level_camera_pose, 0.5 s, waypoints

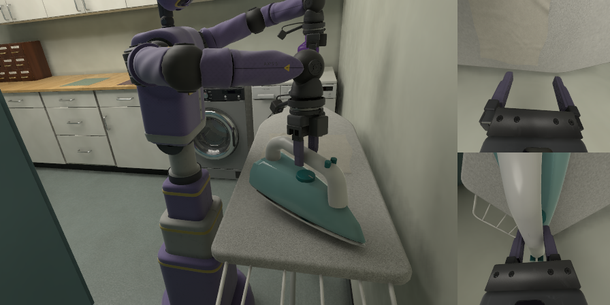R 135 274 518, -1 99 -14, 82 9 56, 29. L 259 162 958, 0 100 0, 26 0 97, 68. Camera 1307, -4 43 90, 100 9 0
R534568379499599486582509556029 L565540490500600500526500597068

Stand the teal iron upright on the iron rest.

R518567343508599486539510591000 L565540489
